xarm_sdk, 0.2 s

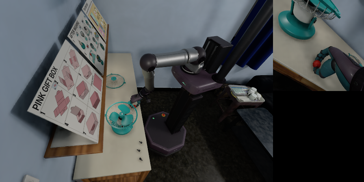R 422 -91 15, 0 0 -100, 98 -21 0, 24, tips 15 26 124, 23 65 125, 6 66 125, -10 43 56, -22 41 51. Base. Camera 730 540 957, -30 -62 -73, -93 37 8
arm.set_servo_cartesian([421.7, -90.9, 15.4, -179.9, -0.2, 78.1])
arm.set_gripper_position(214)
arm.move_thumb(15.0, 26.4, 123.9)
arm.move_index(23.5, 65.3, 125.0)
arm.move_middle(6.0, 65.9, 124.9)
arm.move_ring(-10.3, 43.2, 55.7)
arm.move_little(-21.8, 41.5, 51.3)
base.move(0.0, 0.0, 0.0)

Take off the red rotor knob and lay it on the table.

arm.set_servo_cartesian([421.5, -90.8, 15.4, -179.8, -0.2, 78.1])
arm.set_gripper_position(80)
arm.move_thumb(15.5, 33.9, 121.9)
arm.move_index(23.0, 61.3, 123.5)
arm.move_middle(6.0, 62.4, 123.4)
arm.move_ring(-10.1, 42.7, 55.6)
arm.move_little(-21.2, 41.0, 51.6)
base.move(-0.1, 0.2, 0.0)
